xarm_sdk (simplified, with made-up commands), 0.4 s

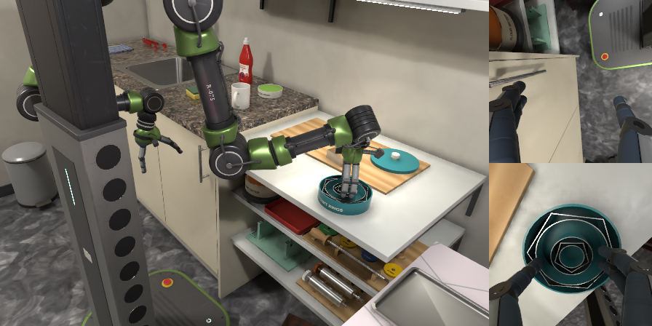R 431 -458 915, 0 0 -100, -81 -59 1, 82, tips 0 -50 145, 12 49 147, -12 49 147. L 214 179 825, 34 -10 -94, -89 28 -35, 126, tips 0 75 145, 12 -74 147, -12 -74 147. Base. Camera -460 -886 1526, 63 59 -50, 70 -72 2
right.set_servo_cartesian([431.4, -457.7, 914.7, 179.7, 0.0, -54.2])
right.set_gripper_position(554)
right.move_thumb(0.0, -50.0, 145.4)
right.move_index(11.5, 49.2, 146.7)
right.move_middle(-11.5, 49.3, 147.1)
left.set_servo_cartesian([213.7, 179.1, 825.5, -159.4, 0.1, -107.1])
left.set_gripper_position(850)
left.move_thumb(0.0, 75.2, 145.4)
left.move_index(11.5, -74.1, 146.5)
left.move_middle(-11.5, -74.1, 146.5)
base.move(0.0, 0.0, 0.0)

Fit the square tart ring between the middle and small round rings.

right.set_servo_cartesian([486.3, -422.2, 949.2, 180.2, 0.1, -43.2])
right.set_gripper_position(688)
right.move_thumb(0.0, -60.1, 145.2)
right.move_index(11.5, 58.3, 146.5)
right.move_middle(-11.5, 58.4, 146.8)
base.move(0.1, 0.0, 0.0)
